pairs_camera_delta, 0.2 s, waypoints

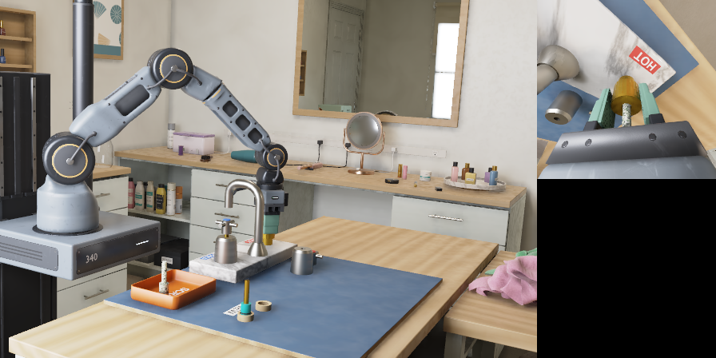R -2 125 1690, -5 99 16, -31 -16 94, 38. Base. Camera 470, 5 -99 -15

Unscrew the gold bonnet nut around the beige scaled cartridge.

position x=+0 y=+0 z=+0 rotation rx=-2.0 ry=+39.8 rz=+6.2 grip=+12 | base forward=+0 left=+0 turn_left=+0.0
